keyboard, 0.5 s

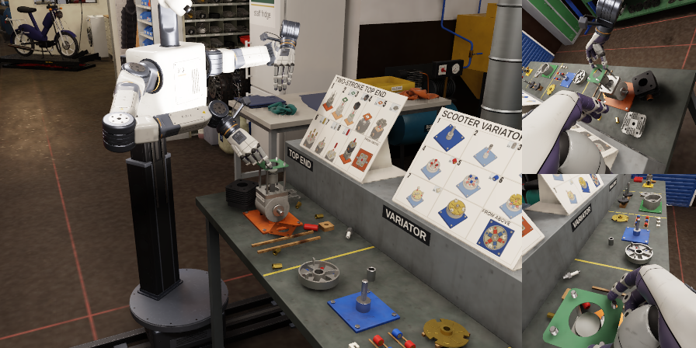R 7 569 1566, 53 81 23, 40 0 -92, 42, tips 16 8 125, 16 85 126, 6 45 63, -10 42 56, -22 42 51. L 73 395 1972, 0 100 0, 23 0 97, 96, tips 15 12 123, 21 -106 124, 4 -106 125, -13 -107 122, -28 -104 102. Base. Camera 787, 0 36 93, 100 1 0

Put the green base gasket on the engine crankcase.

R> f13 x15
